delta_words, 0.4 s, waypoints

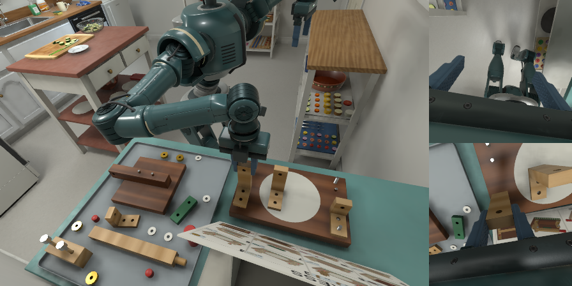R 36 457 357, 2 100 1, 94 -1 -33, 35. L 296 327 862, 0 100 0, -55 0 -83, 110. Base. Camera 613, -7 70 71, 100 10 0

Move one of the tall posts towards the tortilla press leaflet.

R down 11 tipaway 0 close 35 L right 0 B500500500
